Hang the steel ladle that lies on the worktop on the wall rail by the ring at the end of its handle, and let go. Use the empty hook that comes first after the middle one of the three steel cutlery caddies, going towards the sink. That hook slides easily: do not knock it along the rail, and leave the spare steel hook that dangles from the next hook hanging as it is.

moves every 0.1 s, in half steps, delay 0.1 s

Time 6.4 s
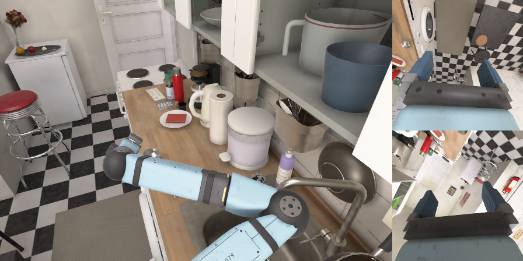C536 R443628401483550585442565451094e546617332 L356568361500600500406500466094e308542276

R510524510491508497492
R517548522483516497500
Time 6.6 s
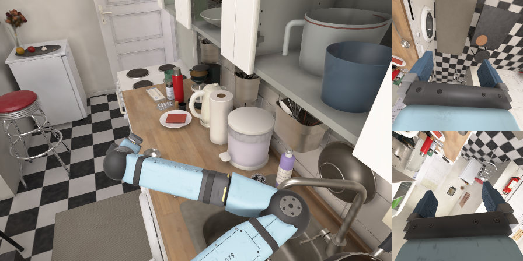C536 R444629402484551585442565450094e546617332 L356567361500600500406500466094e308542276

R525568529476520497484
R528576534472524498500
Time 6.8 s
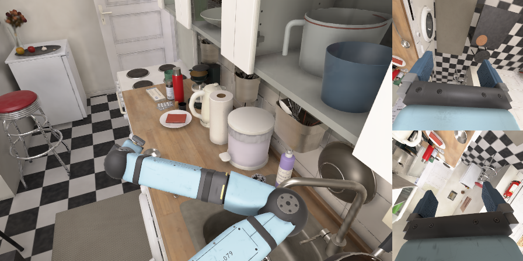C536 R446634404489556582440562450086e545617334 L356567361500600500406500466094e308542276

R530578533471526496494
R530578533469526494500e478490527
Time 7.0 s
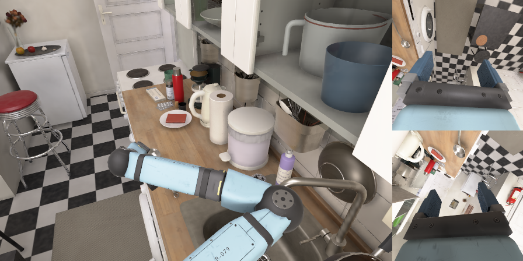C536 R449642408497565576436557449078e543617336 L356568361500600500406500466094e308542276

R529578531471526496493e476492529
R529576531472526495500e473494531
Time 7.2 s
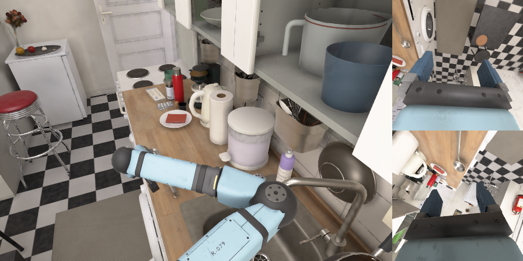C536 R452651411506573568432553449072e541616339 L356568361500600500406500466094e308542276

R530578533471524496493
R527576532471524496500
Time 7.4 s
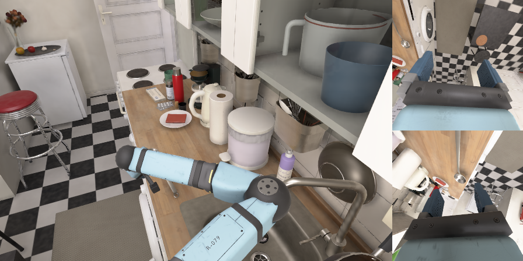C536 R455660415514580559428549450065e538616342 L356568361500600500406500466094e308542276

R529576531471526496494
R528574530472526495500
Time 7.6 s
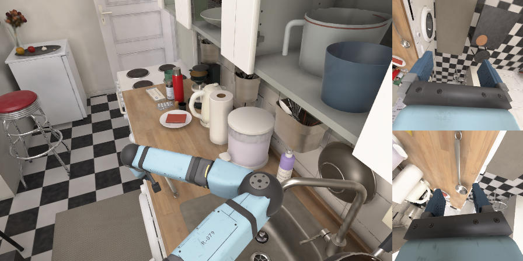C536 R458669419520586547424544452058e535616346 L356567361500600500406500466094e308542276

R524570527475522495500e466504535
R518550519482516498500e474500525
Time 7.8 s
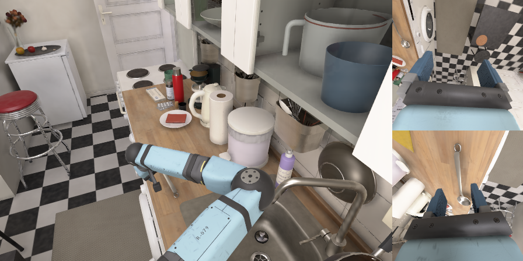C536 R462677422526590535420540455052e531617350 L356568361500600500406500466094e308542276

R511528512489510498500
R505512504494504499500
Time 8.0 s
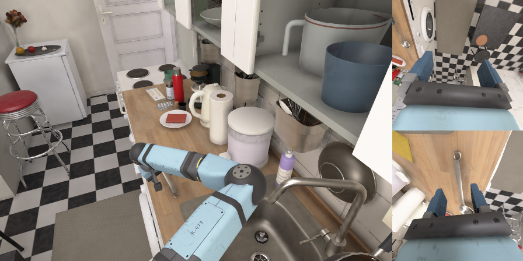C536 R464683425529592526418538458052e528617353 L356568361500600500406500466094e308541276

R503502501498502501497
R500500500
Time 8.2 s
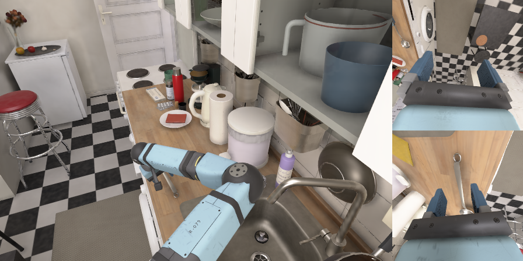C536 R464685425530593524417537458052e527617354 L356568361500600500406500466094e308542276

R500500500
hold
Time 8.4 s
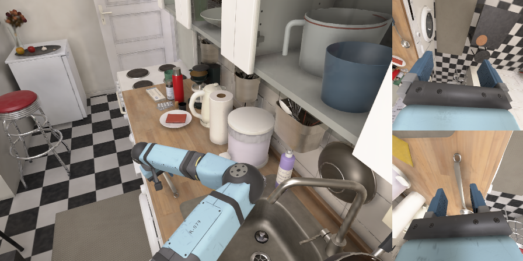C536 R464685425529593523417537459049e527617354 L356567361500600500406500466094e308542276

R500500500
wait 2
R501508504500500500487
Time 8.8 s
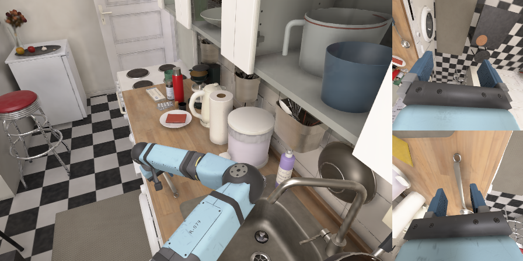C536 R464685425529593523417537459049e527618354 L356568361500600500406500466094e308542276

R501518512
R503534522
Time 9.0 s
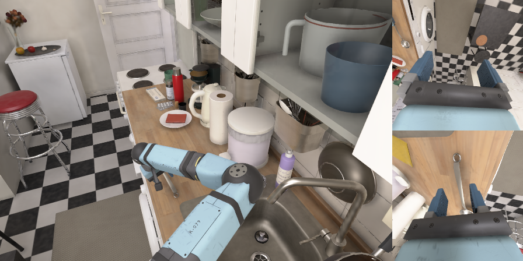C536 R464686426529593523417537459037e527618354 L356567361500600500406500466094e308542276

R506546530
R506548530502500499500
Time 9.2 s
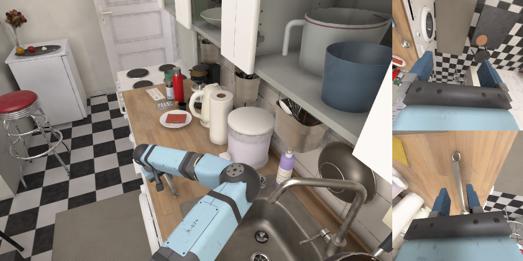C536 R465691429529593523417537459036e525619356 L356567361500600500406500466094e308542276

R507544524
R509538516e488510511
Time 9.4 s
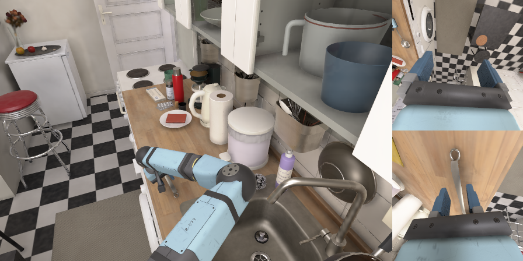C536 R466696432530592524417537459036e523621358 L356568361500600500406500466094e308542276

R508534512e490508510
R507528510e493504505
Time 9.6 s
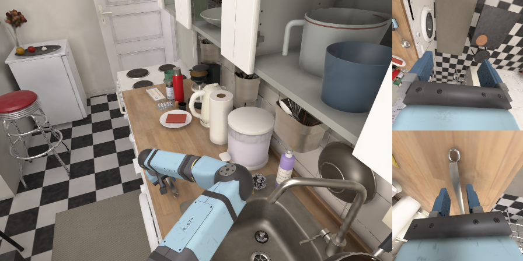C536 R467700434530592524417537459036e522622359 L356568361500600500406500466094e308542276

R508522504e498504501
R504510502e502504499
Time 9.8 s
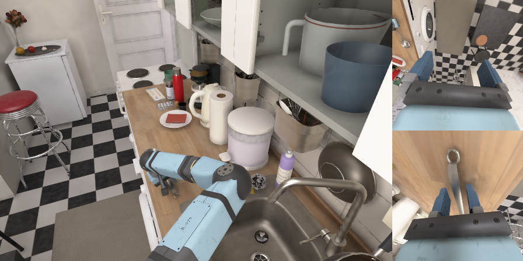C536 R467703434530592524417537459036e521623360 L356568361500600500406500466094e308542276

Re502500499
hold
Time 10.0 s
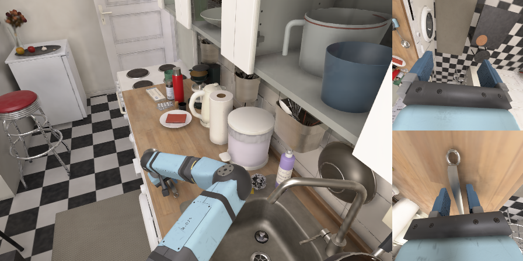C536 R468704435530592524417537459036e521623360 L356568361500600500406500466094e308542276

R500500500500500500464
hold
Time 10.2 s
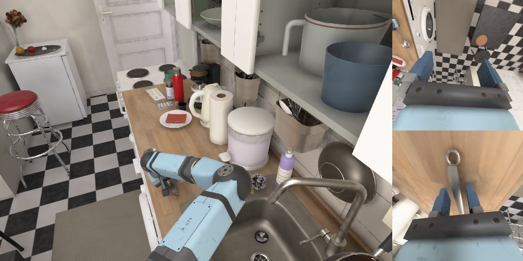C536 R468704435530592524417537459036e521623360 L356567361500600500406500466094e308542276

hold
hold
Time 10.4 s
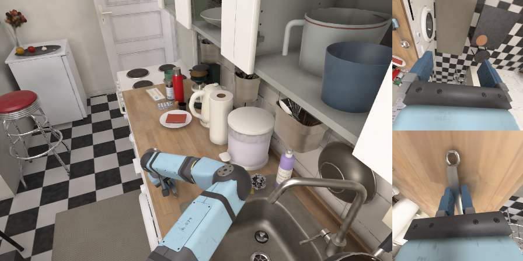C536 R468704435530592524417537459017e521623360 L356568361500600500406500466094e308542276

hold
R500494500
R500486500
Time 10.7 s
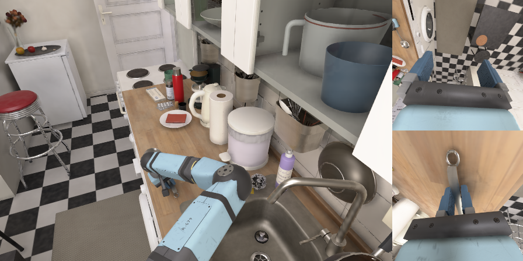C536 R468704435530592524417537459017e521623360 L356568361500600500406500466094e308542276

R500472500
R500460500
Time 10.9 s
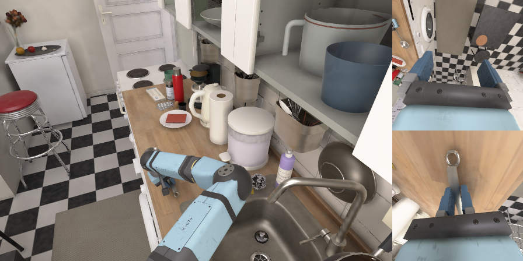C536 R468702435530592524417537459017e521623359 L356568361500600500406500466094e308542276

R500456500
R500460500
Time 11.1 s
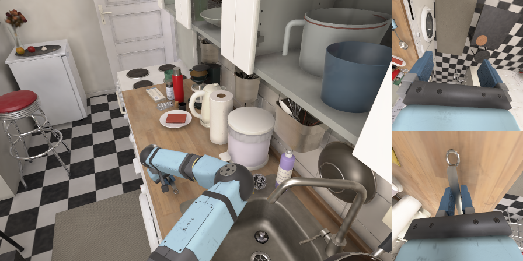C536 R468697435530592524417537459017e522622359 L356568361500600500406500466094e308542276

R498470501
R498480501
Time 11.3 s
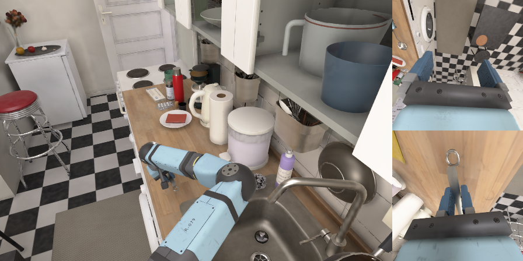C536 R468693435530592524417537459017e523621358 L356568361500600500406500466094e308542276

hold
hold
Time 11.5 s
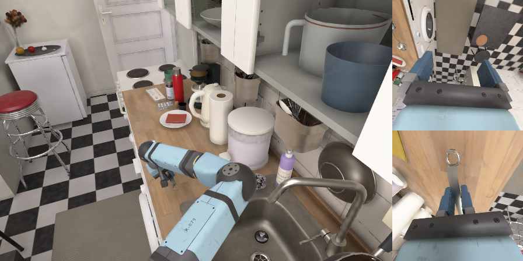C536 R468691435530592524417537459017e523620357 L356568361500600500406500466094e308542276

hold
R500494500e498490501 L500496500e500494500
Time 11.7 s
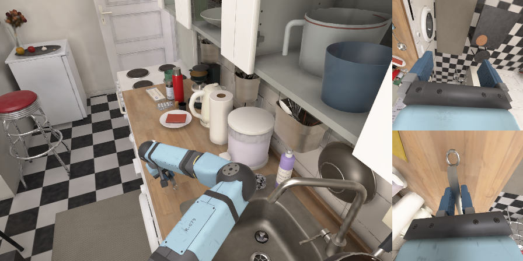C536 R468691435530592524417537459017e523620357 L356568361500600500406500466094e308542276

R499482498e498478501 L500482500e500482500
R499466498e500466500 L499466498e500468500
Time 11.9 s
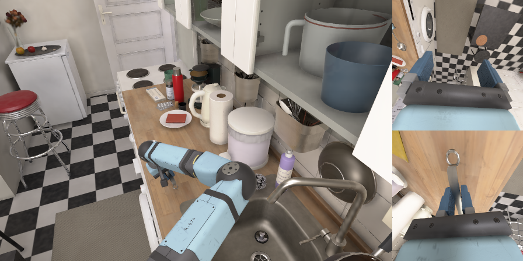C536 R468691435530592524417537459017e523619357 L356567361500600500406500466094e308542276

R500452500e502460499 L499454498e500460500
R500446500e502456499 L499448498e501458502
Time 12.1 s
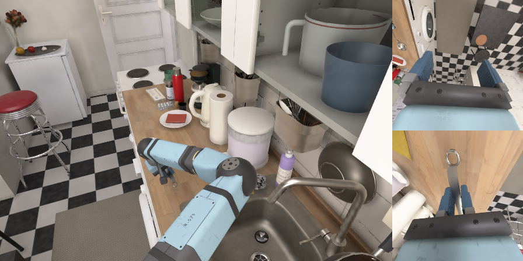C536 R468686435530592524417537459017e523616357 L356562361500600500406500466094e308538276

R500454500e500458500 L500456500e501460502
R500460500e500460500 L500462500e500460500
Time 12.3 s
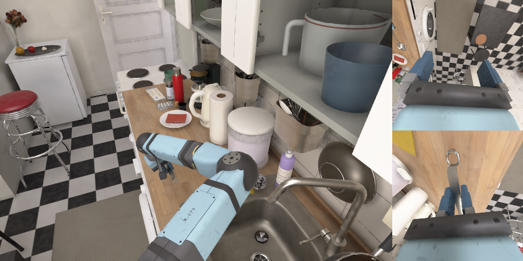C536 R468680435530592524417537459017e523611357 L356556361500600500406500466094e309533276

R500464500e498462501 L500466500e499460498
R500476500e497466502 L500476500e496462498
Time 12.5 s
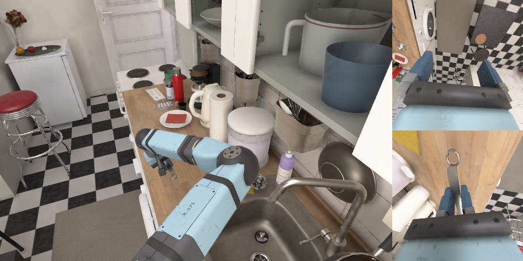C536 R468676435530592524417537459017e523606357 L356552361500600500406500466094e309529276

Re498482501 L500490500
hold
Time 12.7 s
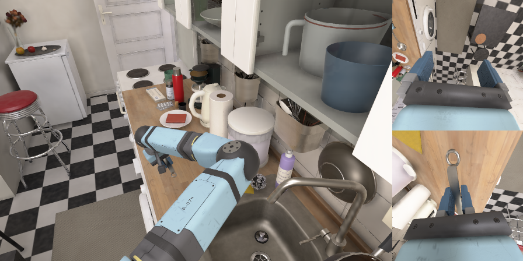C536 R468674435530592524417537459017e523602357 L356550361500600500406500466094e308525276

hold
hold
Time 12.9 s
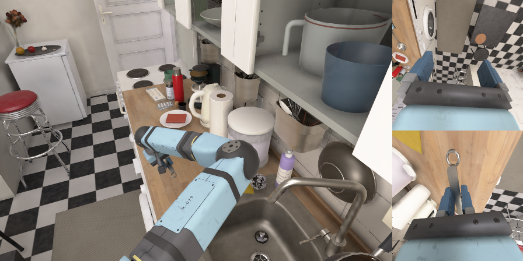C536 R468674435530592524417537459017e523602358 L356550361500600500406500466094e308524276

hold
R504490502501500497500
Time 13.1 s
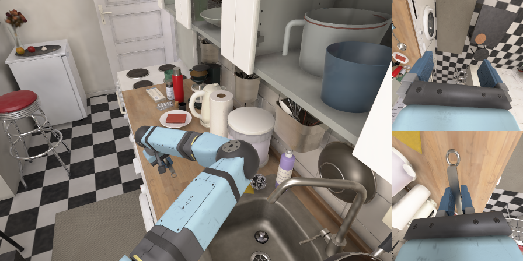C536 R468674435530592524417537459017e523602357 L356550362500600500406500466094e308525276

R513484508503498493500
R525474515504494488500 L500500500
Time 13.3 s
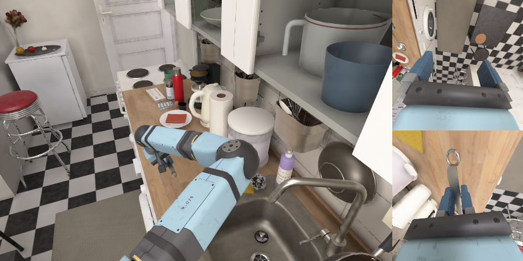C536 R469673435531592524418539459017e523601358 L356550361500600500406500466094e308525276

R538462520504490481500
R550446527504488473500
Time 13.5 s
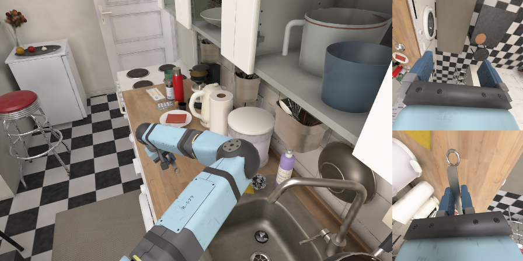C536 R472670437536590526421544457017e523601357 L356550361500600500406500466094e308525276

R559436530506486469500e512494489
R562432528506486467500e515498487
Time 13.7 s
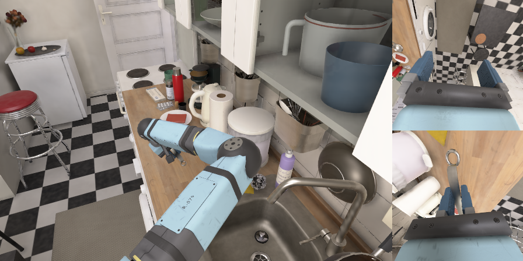C536 R478663440544585529429553453017e524599356 L356550361500600500406500466094e308525276

R566430525506486467500e513486487
R565428524506486467500
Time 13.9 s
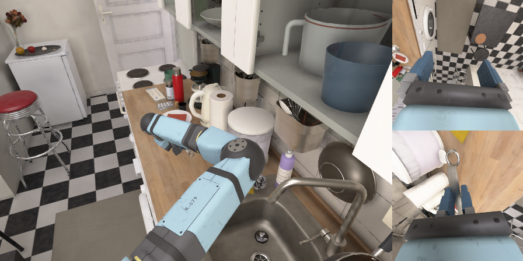C536 R485656443553578534439562451017e525599355 L356550361500600500406500466094e308524276

R564428519505486465500e518494483
R565428516505486465500e523502480
